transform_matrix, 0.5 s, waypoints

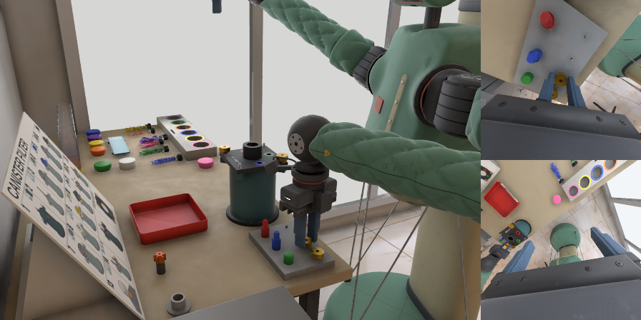R 609 -122 458, 0 0 -100, -9 -100 0, 110. L 472 379 36, 0 1 -100, -85 -53 0, 24. Base. Camera 674 1056 481, -10 -92 -37, -99 11 -1
right matrix: 0.996 -0.085 0.002 0.609 -0.085 -0.996 0.003 -0.122 0.002 -0.004 -1.000 0.458; gripper: 0.110
left matrix: 0.530 -0.848 0.000 0.472 -0.848 -0.530 0.006 0.379 -0.005 -0.003 -1.000 0.036; gripper: 0.024
base: 0.000 0.000 0.000

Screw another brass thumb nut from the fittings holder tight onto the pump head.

right matrix: 0.996 -0.085 0.003 0.608 -0.085 -0.996 0.003 -0.122 0.002 -0.003 -1.000 0.459
left matrix: 0.915 -0.403 -0.001 0.498 -0.403 -0.915 0.003 0.355 -0.002 -0.002 -1.000 0.110; gripper: 0.014
